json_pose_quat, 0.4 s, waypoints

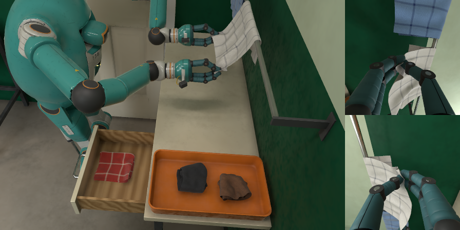R 637 -206 1116, 100 3 9, 9 1 -100, 0, tips 0 -4 146, 12 4 147, -12 3 147. L 634 7 1130, 99 2 11, -11 1 99, 0, tips 0 3 146, 12 -2 146, -12 -4 148. Base. Camera 524 -1055 1760, -3 69 -72, 100 8 4
{"right": {"position": [0.637, -0.206, 1.116], "rotation": [0.532, -0.481, 0.471, -0.513], "gripper": 0.000, "thumb": [0.000, -0.004, 0.146], "index": [0.012, 0.004, 0.147], "middle": [-0.012, 0.003, 0.147]}, "left": {"position": [0.634, 0.007, 1.130], "rotation": [0.524, 0.464, 0.480, 0.529], "gripper": 0.000, "thumb": [0.000, 0.003, 0.146], "index": [0.012, -0.002, 0.146], "middle": [-0.012, -0.004, 0.148]}, "base": [0.000, 0.000, 0.000]}

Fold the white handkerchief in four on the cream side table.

{"right": {"position": [0.636, -0.206, 1.117], "rotation": [0.530, -0.483, 0.474, -0.511], "thumb": [0.000, 0.020, 0.132], "index": [0.012, -0.013, 0.138], "middle": [-0.012, -0.016, 0.137]}, "left": {"position": [0.632, 0.007, 1.130], "rotation": [0.522, 0.466, 0.483, 0.527], "thumb": [0.000, -0.020, 0.131], "index": [0.012, 0.012, 0.138], "middle": [-0.012, 0.017, 0.136]}}
